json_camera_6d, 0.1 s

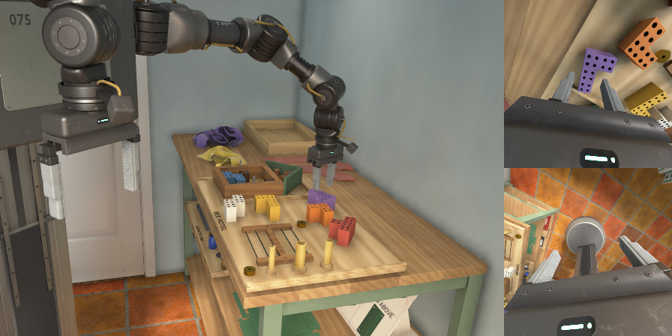R -211 36 627, -3 94 33, -56 26 -79, 110. L 217 48 1410, -3 94 33, -78 19 -60, 49. Base. Camera 593, 3 -94 -33
{"right": {"position": [-0.211, 0.036, 0.627], "rotation": [0.830, 0.209, -0.517, -0.556, 0.256, -0.791], "gripper": 0.110}, "left": {"position": [0.217, 0.048, 1.410], "rotation": [0.630, 0.276, -0.726, -0.776, 0.191, -0.601], "gripper": 0.049}, "base": [0.000, 0.000, 0.000]}

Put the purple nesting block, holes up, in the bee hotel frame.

{"right": {"position": [-0.211, 0.036, 0.626], "rotation": [0.830, 0.209, -0.517, -0.556, 0.256, -0.791], "gripper": 0.110}, "left": {"position": [0.217, 0.051, 1.411], "rotation": [0.629, 0.277, -0.726, -0.777, 0.190, -0.601], "gripper": 0.049}, "base": [0.000, 0.000, 0.000]}
